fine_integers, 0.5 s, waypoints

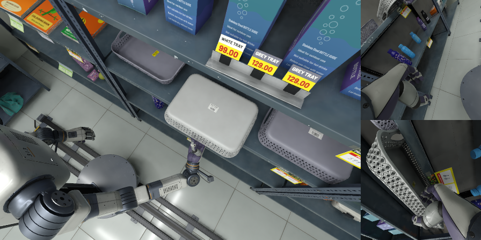R 558 -359 922, 20 46 86, 94 14 -30, 45, tips 15 17 124, 21 77 125, 4 77 125, -13 77 122, -28 79 109. L 198 141 674, 12 0 -99, -82 56 -10, 41, tips 15 -19 124, 21 -75 126, 4 -74 125, -12 -75 122, -27 -77 109. Base. Camera 352 -458 1767, 24 23 -94, 65 -76 -2
55840,-35926,92245,-5499,-1471,-13238,4473,1529,1708,12440,2101,7660,12523,411,7702,12531,-1265,7744,12188,-2781,7923,10918,19762,14068,67381,-14169,26833,-858,4057,1531,-1888,12403,2073,-7457,12559,417,-7433,12532,-1223,-7518,12160,-2737,-7680,10940,0,0,0

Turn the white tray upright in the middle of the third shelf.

56378,-35875,94426,-5007,-1926,-13418,4469,1530,1624,12418,2104,7651,12547,408,7697,12535,-1268,7782,12184,-2776,7896,10920,19756,14025,67477,-14169,26836,-861,4049,1523,-1898,12404,2069,-7451,12561,458,-7420,12503,-1239,-7538,12157,-2728,-7705,10872,3,-8,0
